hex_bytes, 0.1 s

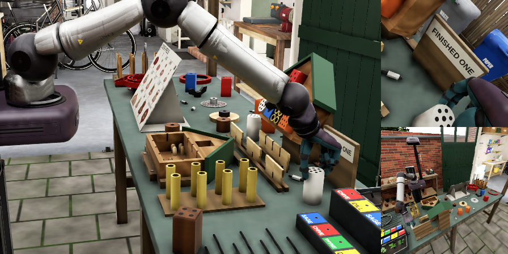R 322 478 1120, 0 100 0, 86 0 51, 44, tips 15 16 125, 23 75 126, 7 75 125, -10 40 66, -22 39 60. Base. Camera 561, 1 31 95, 100 -2 0

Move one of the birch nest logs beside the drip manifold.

800800800800800800B148008217FA8008008008008008008007FF7F0800800800800800800
